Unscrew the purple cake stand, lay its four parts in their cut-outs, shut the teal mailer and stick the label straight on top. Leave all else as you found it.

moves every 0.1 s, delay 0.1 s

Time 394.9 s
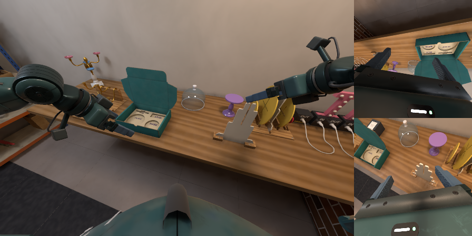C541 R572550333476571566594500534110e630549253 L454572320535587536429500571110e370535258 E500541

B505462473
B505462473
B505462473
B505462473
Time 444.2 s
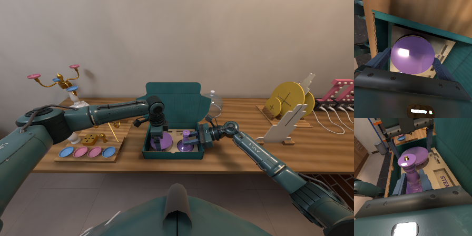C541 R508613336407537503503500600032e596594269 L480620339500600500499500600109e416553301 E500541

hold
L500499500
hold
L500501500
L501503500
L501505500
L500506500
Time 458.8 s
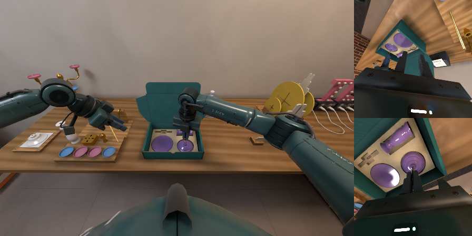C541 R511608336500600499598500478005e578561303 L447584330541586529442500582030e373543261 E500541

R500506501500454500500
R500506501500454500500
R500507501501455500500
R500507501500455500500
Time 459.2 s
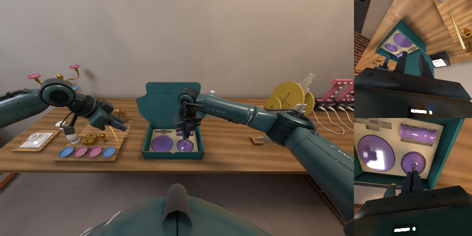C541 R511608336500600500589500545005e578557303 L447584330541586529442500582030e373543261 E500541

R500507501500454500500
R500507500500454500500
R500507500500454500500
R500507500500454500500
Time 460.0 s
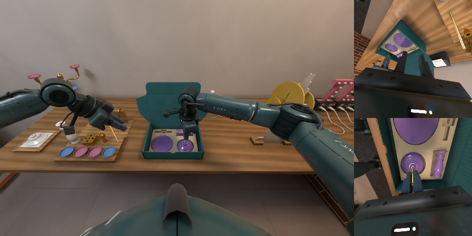C541 R511608336500600500472500596005e579553304 L447584330541586529443500582030e373543261 E500541

R500508500500454500500
R500507500500454500500
R500507500500454500500
R500507499500454500500
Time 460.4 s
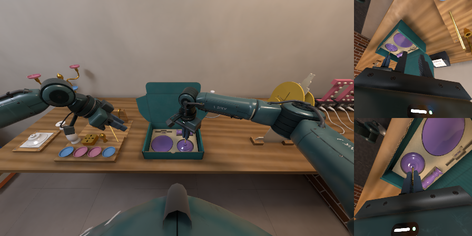C541 R511608336500600500418500557005e579551305 L447584330541586529443500582030e373543261 E500541

R500508499501454500500
R500507499501453500500
R500507499500454500500
R500508500500454500500
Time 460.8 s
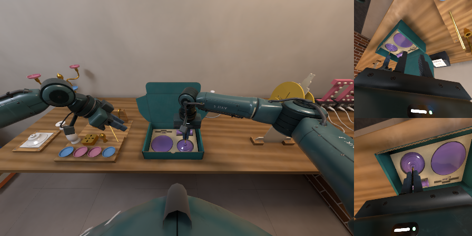C541 R511608336500600500400500491005e579549305 L447584330541586529443500582030e373543261 E500541

R500508499500454500500
R501508499500454500500
R501507499500456500500
R501507500500472500500
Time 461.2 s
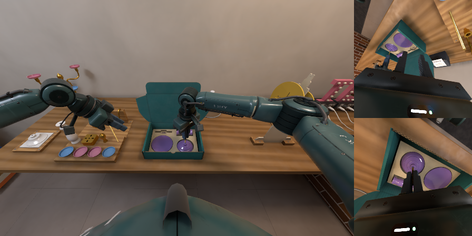C541 R511608336500600500428500430005e579548305 L447584330541586529443500582030e373543261 E500541

R501507500500489500500
hold
hold
R500501501
hold
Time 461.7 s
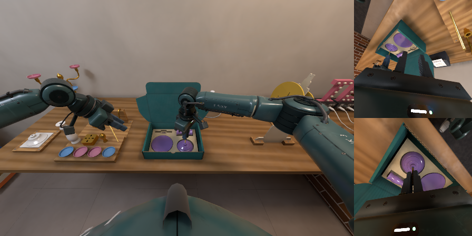C541 R511608336500600500442500419005e579547305 L447584330541586529443500582030e373543261 E500541

hold
hold
R500501500500500500510
R501504500500500500508
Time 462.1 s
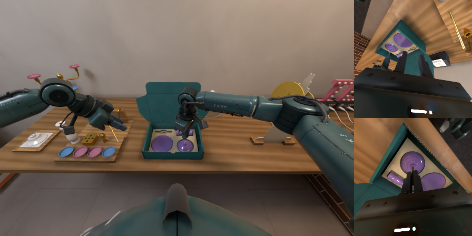C541 R511608336500600499442500419005e579547305 L447584330541586529443500582030e373543260 E500541

R501507499501504500500
R501504499501525500500
R500501500500547501500
R500499500500556501500
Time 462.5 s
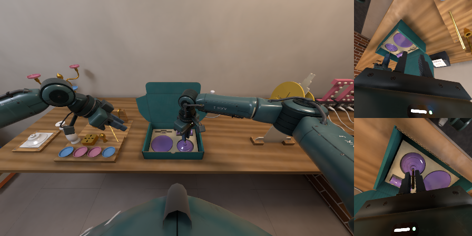C541 R511610336500600500423500437013e579548305 L447584330541586529443500582030e373543260 E500541

R500499500500558500500
R500499500500558500500
R500500500500559501500
R500500500500559501500
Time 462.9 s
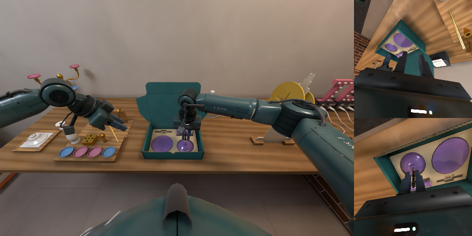C541 R511610336500600500402500519013e579550304 L447584330541586529443500582030e373543260 E500541

R500499500500559501500
R500499499500559500500
R501500499500558500500
R500500500500559501500
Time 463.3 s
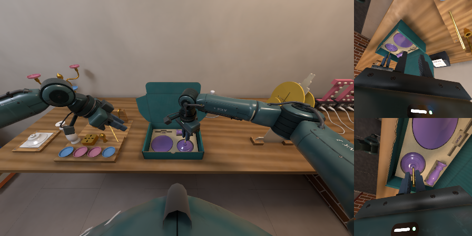C541 R511609336500600500453500588013e579552304 L447584330541586529443500582030e373543260 E500541

R500499500500559501500
R500499500500559501500
R500500500500558500500
R500499500500559500500
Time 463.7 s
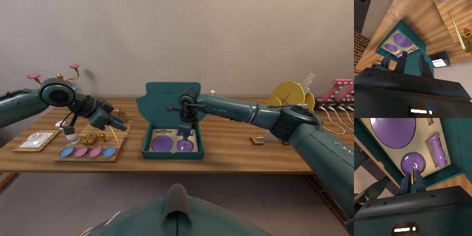C541 R511609336500600500539500592013e580554304 L447584330541586529443500582030e373543260 E500541

R500499500500559501500
R500500500500558501500
R501500500500558501500
R500500500500558500500
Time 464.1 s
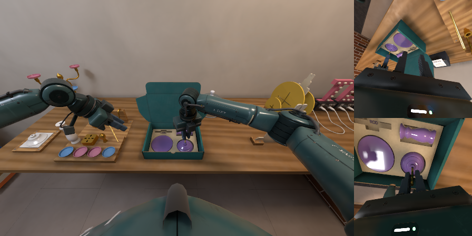C541 R511609336500600500596500528013e579557303 L447584330541586529443500582030e373543260 E500541

R500500500499559500500
R500500500500558501500
R500501500500558500500
R500501499500559500500
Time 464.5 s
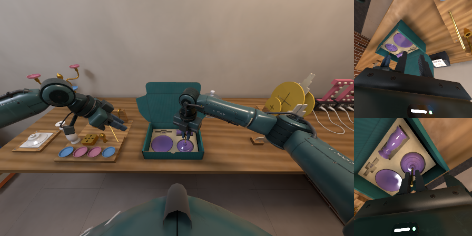C541 R512609336500600501582500443013e579560302 L447584330541586529443500582030e373543260 E500541

R500500500500559500500
R500500500500559501500
R500500500500555501500
R500500499500534500500
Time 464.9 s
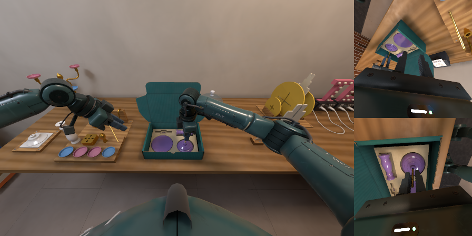C541 R512609336500600500507500400013e578564301 L447584330541586529443500582030e373543260 E500541

R500500500500511500487
hold
R500500500500500500500
R500500500
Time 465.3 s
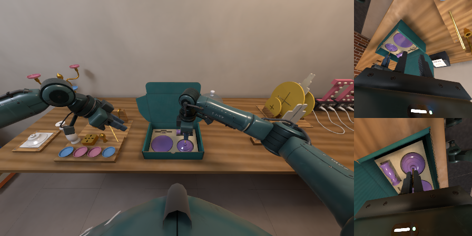C541 R511609336500600500488500401005e577565301 L447584330541586529443500582030e373543260 E500541

hold
hold
R500501500500490500500
R500501500500471500500
R500502500500459499500
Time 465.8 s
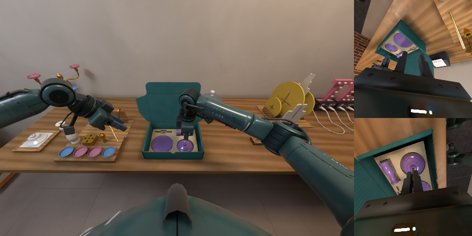C541 R511609336500600500500500400005e577565301 L447584330541586529443500582030e373543260 E500541

R500502500500455499500
R500502499500454500500
R500502499500455500500
R500503499500455499500
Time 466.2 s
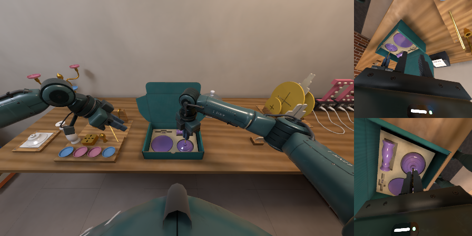C541 R511609336499600501563501422005e578562302 L447584330541586529443500582030e373543260 E500541

R500503499500455499500
R501502499500455499500
R501502499500454499500
R501502499500454499500
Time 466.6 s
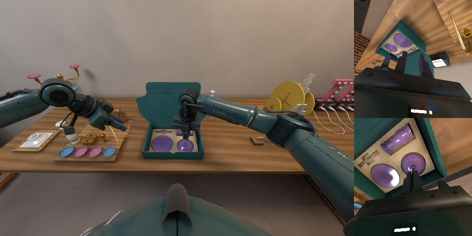C541 R511609336500600501598500480005e579559303 L447584330541586529443500582030e373543260 E500541

R500502499499455500500
R501502499499455499500
R501502499500454499500
R501502499500454500500
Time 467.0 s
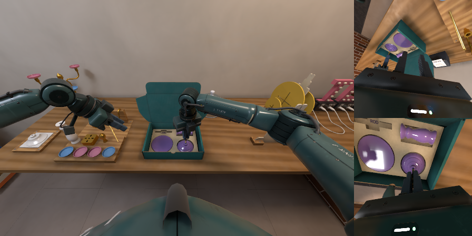C541 R511609336500600500588500547005e579556303 L447584330541586529442500582030e373543260 E500541

R501502500500455500500
R501502500500455499500
R500502500500454499500
R500502500500455500500
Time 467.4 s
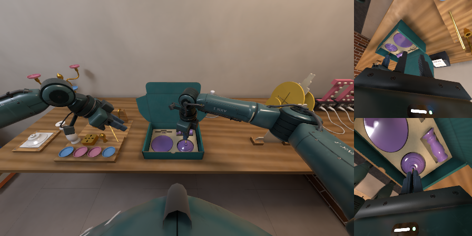C541 R511609336500600500538500593005e579554304 L447584330541586529443500582030e373543260 E500541

R501502500501455500500
R501502500501455500500
R501503501500455500500
R500503501500455500500
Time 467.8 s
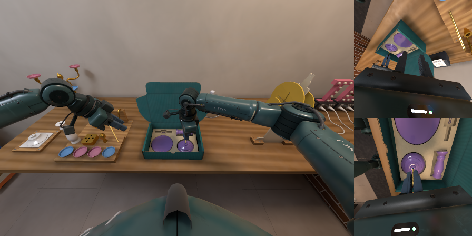C541 R511609335500600500470500596005e580552304 L447584330541586529443500582030e373543261 E500541

R500502501501455500500
R500502501501455500500
R500502501501454500500
R500502501501454500500
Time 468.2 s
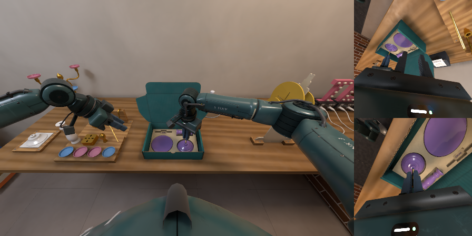C541 R511609335500600500416500555005e580550304 L447584330541586529443500582030e373543261 E500541

R500503501501455500500
R499502502501455500500
R499502502501455500500
R499502501500454500500
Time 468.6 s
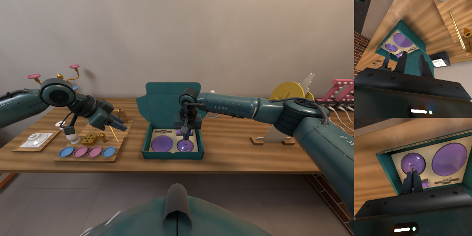C541 R511609336500600500401500489005e580549305 L447584330541586529443500582030e373543261 E500541

R499503500500455500500
R499502500500454500500
R499502500500456500500
R499502500500472500500
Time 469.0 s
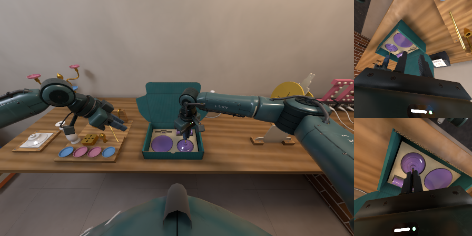C541 R512609336500600500430500428005e580547305 L447584330541586529443500582030e373543260 E500541

R499502499500490500500
hold
hold
R500500500
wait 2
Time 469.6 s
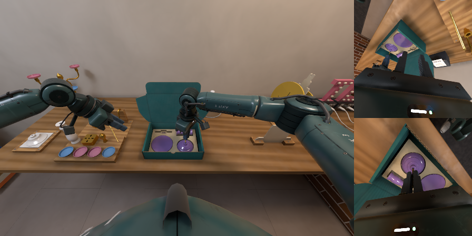C541 R512609336500600500443500418005e580547305 L447584330541586529443500582030e373543260 E500541

hold
R499501500500500500510
R499502499500504500508
R499502499500525500500
R500500500500547500500
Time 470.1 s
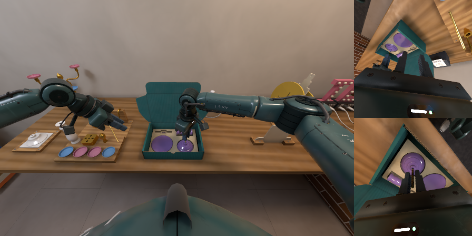C541 R511609335500600500437500422013e580547305 L447584330541586529443500582030e373543260 E500541

R500499500500556500500
R499499500500558500500
R499499500500559501500
R500499500500559501500
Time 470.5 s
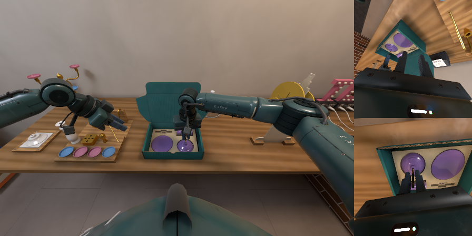C541 R511609335500600500400500495013e579548305 L447584330541586529443500582030e373543260 E500541

R501499500500559500500
R500499500500559500500
R499500500500559501500
R500500500500559501500
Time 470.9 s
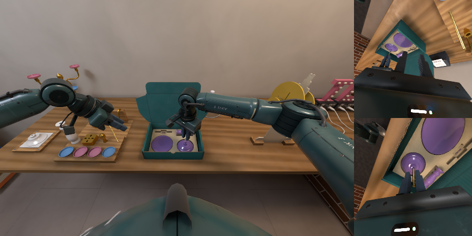C541 R511608335500600500434500575013e580550304 L447584330541586529443500582030e373543260 E500541

R500499500500558500500
R500499500500559500500
R499499500500559501500
R500499500500558501500
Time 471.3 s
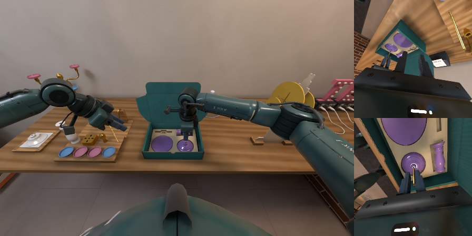C541 R511608335500600500517500599013e579552304 L447584330541586529443500582030e373543260 E500541

R500499500500558500500
R500499500500559500500
R500500500500559500500
R500500500500558500500
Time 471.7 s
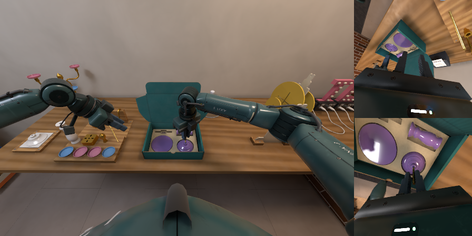C541 R511608335500600500588500548013e579554304 L447584330541586529443500582030e373543260 E500541

R500500500500558501500
R500501500500558501500
R500500500500559500500
R500500500500559500500
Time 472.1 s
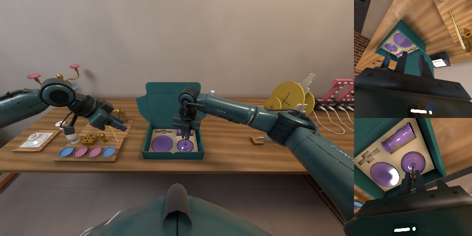C541 R511608336500600500593500463013e579557303 L447584330541586529443500582030e373543260 E500541

R500500500500558500500
R500500500500558500500
R500500500500559501500
R500500500500555501500
